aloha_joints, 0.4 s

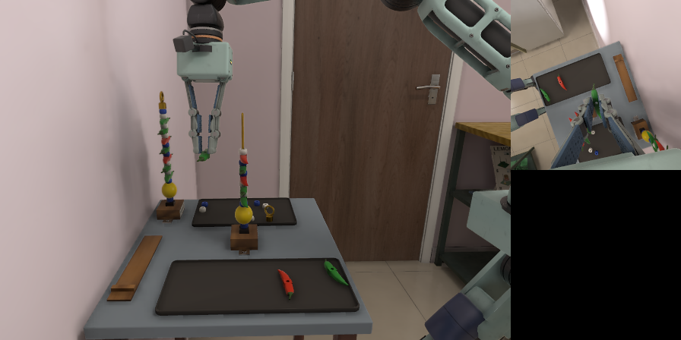R joints 31 44 18 55 -1 83 -97, 620 -173 1011, 5 20 -98, 98 -18 1, 14. Torso joints 286. Camera 598 501 1170, -10 -95 -30, -99 11 0
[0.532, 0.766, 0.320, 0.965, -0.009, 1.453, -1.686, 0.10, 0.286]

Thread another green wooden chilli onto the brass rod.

[0.617, 0.712, 0.331, 0.843, -0.008, 1.660, -1.812, 0.06, 0.286]
